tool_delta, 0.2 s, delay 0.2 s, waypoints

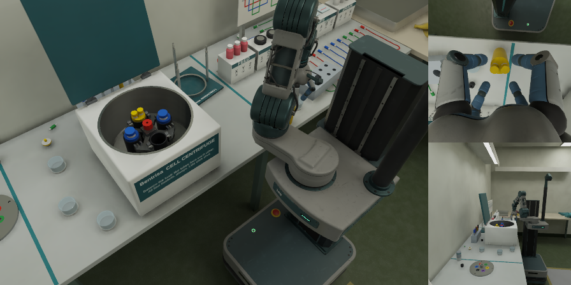R 290 912 987, 0 100 0, -100 0 6, 72, tips 0 -46 157, 45 0 157, 0 45 157, -45 0 157. Base. Camera 1053, -1 77 64, 100 1 0

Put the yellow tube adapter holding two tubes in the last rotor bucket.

R502500508500500500491t500505500i495500500m500496500r505500500 B501500500
